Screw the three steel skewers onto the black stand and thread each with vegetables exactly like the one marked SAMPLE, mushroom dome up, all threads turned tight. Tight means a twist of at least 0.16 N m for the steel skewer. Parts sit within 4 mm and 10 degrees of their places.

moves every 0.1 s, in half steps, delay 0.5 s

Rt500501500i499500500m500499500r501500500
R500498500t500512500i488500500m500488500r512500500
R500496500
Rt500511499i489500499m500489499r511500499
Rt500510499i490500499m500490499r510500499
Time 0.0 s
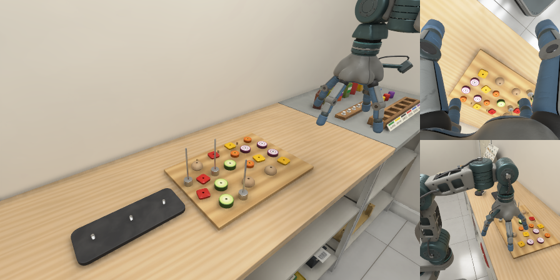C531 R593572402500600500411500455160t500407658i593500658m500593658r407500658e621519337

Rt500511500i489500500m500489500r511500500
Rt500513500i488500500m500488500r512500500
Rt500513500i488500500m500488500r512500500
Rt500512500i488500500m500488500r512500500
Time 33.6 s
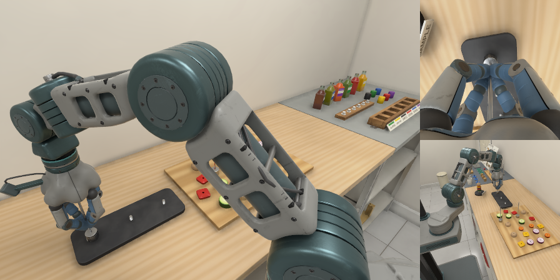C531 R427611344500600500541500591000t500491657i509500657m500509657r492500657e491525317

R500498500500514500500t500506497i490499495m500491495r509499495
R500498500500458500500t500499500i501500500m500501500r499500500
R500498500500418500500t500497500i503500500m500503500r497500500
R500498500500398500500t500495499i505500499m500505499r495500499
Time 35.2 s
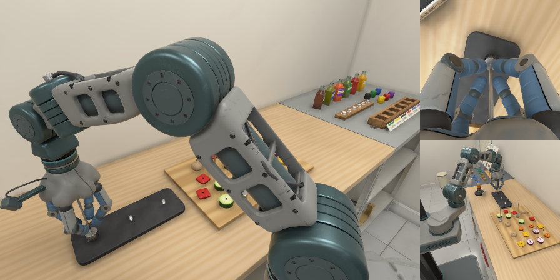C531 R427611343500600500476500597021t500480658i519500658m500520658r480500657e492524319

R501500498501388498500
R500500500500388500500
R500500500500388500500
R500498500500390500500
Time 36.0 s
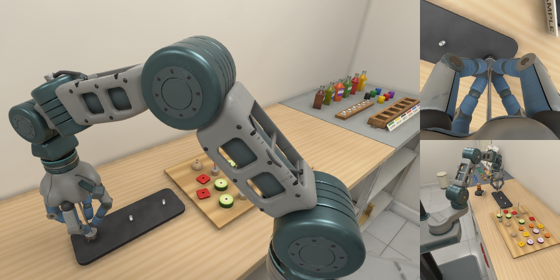C531 R427611343500600500406500467021t500480658i519500657m500520658r480500657e493524323

R502500501500388500500
R502498501500388500500
R500498500500390500500
R500500500500392500500t500505500i496500500m500494500r505500500
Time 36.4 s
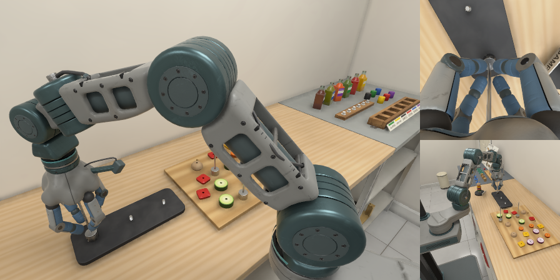C531 R427611344500600500461500408021t500480658i519500657m500520658r480500657e494525326

R500500500500406500500
R500500500500428500500t500505500i496500500m500494500
R500500500500460500500t500505500i496500500m500494500r505500500
Rt500505500i496500500m500494500r505500500
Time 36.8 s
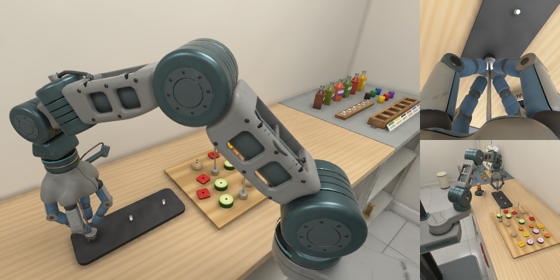C531 R427611344500600500542500409020t500480658i519500657m500520658r480500657e495526328

Rt500505500i496500500m500494500r505500500
Rt500506500i496500501m500494500r505500500
R500500500500504500500t500501499i495500500r506500499
R500500500500528500500i494500499m500497498r507500499
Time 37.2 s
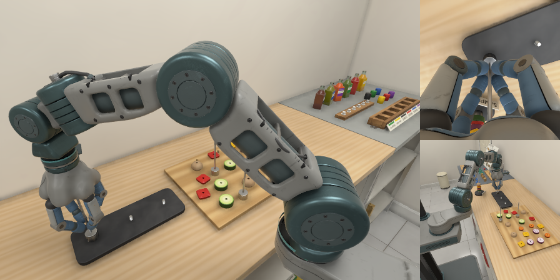C531 R427611344500600500590500456011t500485658i516500657m500515658r484500657e495527329

R502502501500556500500t500505498i497500498m500494497r505500498
R500500500500584500500t500514494i485500491m500481489r517500490
R500500500500602500500t500521488i473500481m500470480r527500481
R500500500500610500500t500526482i466500473m500463471r534500473
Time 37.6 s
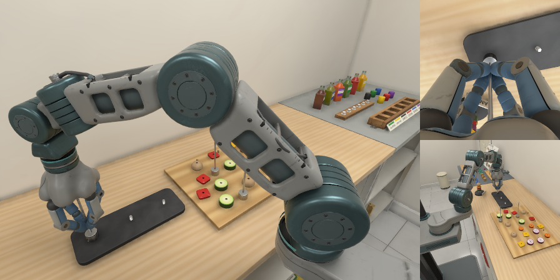C531 R427611343500600500592500462003t500489659i513500658m500511659r487500659e495527329

R502498501500612500500i467500475r532500475
R503498499500612500500t500525483
R503498499500612500500
R503498499500612500500
